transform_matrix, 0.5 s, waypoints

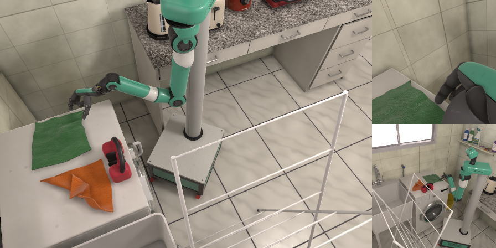R 417 -466 1037, 69 -17 -71, -23 -97 0, 53, tips 22 8 153, 22 107 155, 9 55 91. Camera 1067 404 2288, -52 -20 -83, -37 93 0
matrix: 0.689 -0.232 0.687 0.417 -0.161 -0.973 -0.167 -0.466 0.707 0.005 -0.707 1.037; gripper: 0.053; thumb: 0.022 0.008 0.153; index: 0.022 0.107 0.155; middle: 0.009 0.055 0.091

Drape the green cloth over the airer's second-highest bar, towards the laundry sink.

matrix: 0.686 -0.249 0.684 0.418 -0.172 -0.969 -0.179 -0.470 0.707 0.005 -0.708 1.037; gripper: 0.056; thumb: 0.022 0.006 0.153; index: 0.021 0.110 0.155; middle: 0.009 0.054 0.092
